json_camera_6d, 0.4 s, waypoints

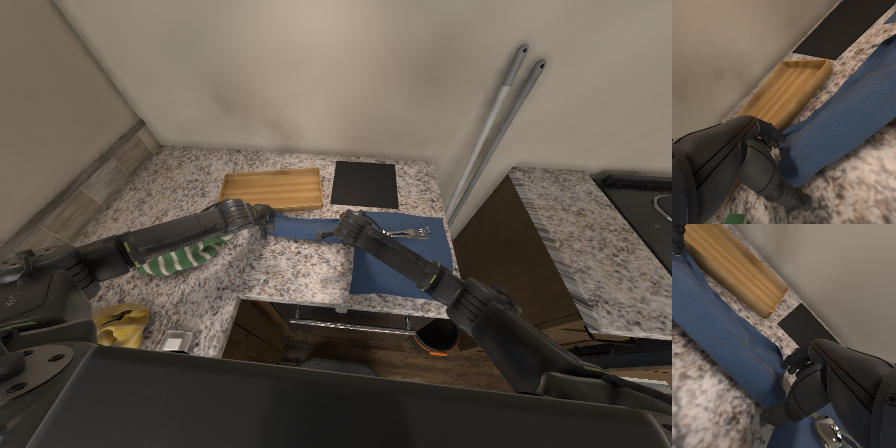R 28 31 703, 1 57 82, 3 -82 57, 57, tips 13 6 106, 17 75 106, 3 76 105, -10 77 103, -23 78 90. L -219 6 726, 0 57 82, -10 81 -57, 71, tips 12 3 105, 18 -81 106, 3 -81 106, -10 -81 102, -24 -81 89. Base. Head 6 54. Camera 1542, 0 -58 -81
{"right": {"position": [0.028, 0.031, 0.703], "rotation": [-1.000, -0.018, 0.020, 0.026, -0.819, 0.573], "gripper": 0.057, "thumb": [0.013, 0.006, 0.106], "index": [0.017, 0.075, 0.106], "middle": [0.003, 0.076, 0.105], "ring": [-0.010, 0.077, 0.103], "little": [-0.023, 0.078, 0.090]}, "left": {"position": [-0.219, 0.006, 0.726], "rotation": [0.995, 0.087, -0.056, -0.103, 0.815, -0.571], "gripper": 0.071, "thumb": [0.012, 0.003, 0.105], "index": [0.018, -0.081, 0.106], "middle": [0.003, -0.081, 0.106], "ring": [-0.010, -0.081, 0.102], "little": [-0.024, -0.081, 0.089]}, "base": [0.000, 0.000, 0.000], "head": [0.100, 0.948]}

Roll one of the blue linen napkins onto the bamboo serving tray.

{"right": {"position": [0.028, 0.044, 0.721], "rotation": [-1.000, -0.018, 0.020, 0.026, -0.819, 0.573], "gripper": 0.040, "thumb": [0.013, 0.012, 0.105], "index": [0.017, 0.071, 0.106], "middle": [0.003, 0.074, 0.105], "ring": [-0.010, 0.077, 0.103], "little": [-0.023, 0.079, 0.091]}, "left": {"position": [-0.219, 0.017, 0.740], "rotation": [0.995, 0.082, -0.062, -0.102, 0.811, -0.576], "gripper": 0.071, "thumb": [0.013, 0.002, 0.105], "index": [0.018, -0.081, 0.106], "middle": [0.003, -0.081, 0.106], "ring": [-0.010, -0.081, 0.102], "little": [-0.024, -0.081, 0.090]}, "base": [0.000, 0.000, 0.000], "head": [0.097, 0.948]}
